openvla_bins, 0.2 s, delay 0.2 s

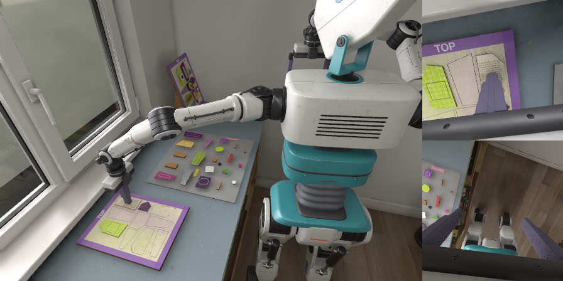R 403 -245 1058, 3 81 59, 99 6 -13, 128. L -352 254 1033, 4 81 59, 32 -57 76, 0. Base. Camera 1590, -4 -81 -59

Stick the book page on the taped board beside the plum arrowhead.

128 128 128 128 128 128 255 131 114 125 128 133 131 80 128 128 128
